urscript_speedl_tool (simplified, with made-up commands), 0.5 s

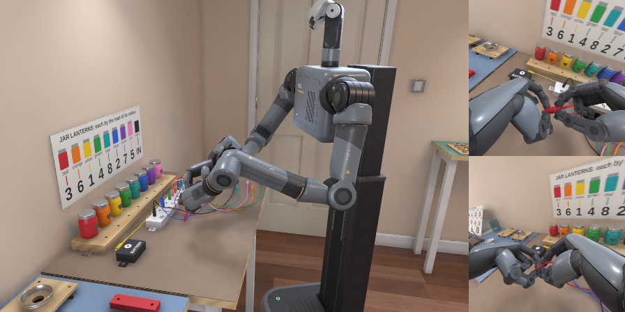R -126 467 1018, -3 70 -71, -100 -5 0, 0, tips 24 39 122, 25 58 122, 6 44 75, -13 40 66. L -128 492 992, -3 71 71, 91 -27 31, 0, tips 17 -35 107, 25 -56 109, 6 -45 63, -14 -42 56. Base. Camera 617, 0 31 95, 100 -1 0

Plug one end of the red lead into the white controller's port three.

right: speedl(in_tool([0.000, 0.000, 0.000, 0.00, 0.00, 0.00]), a=5)
right: rq_move(255)
right: set_thumb([-0.003, 0.000, 0.001])
right: set_index([0.000, 0.000, 0.000])
right: set_middle([0.000, 0.000, 0.000])
right: set_ring([0.000, 0.000, 0.000])
left: speedl(in_tool([0.000, 0.000, 0.000, 0.00, 0.00, 0.00]), a=5)
left: rq_move(255)
left: set_thumb([0.000, 0.000, 0.000])
left: set_index([0.000, 0.000, 0.000])
left: set_middle([0.000, 0.000, 0.000])
left: set_ring([0.000, 0.000, 0.000])
set_base([0.000, 0.000, 0.000])
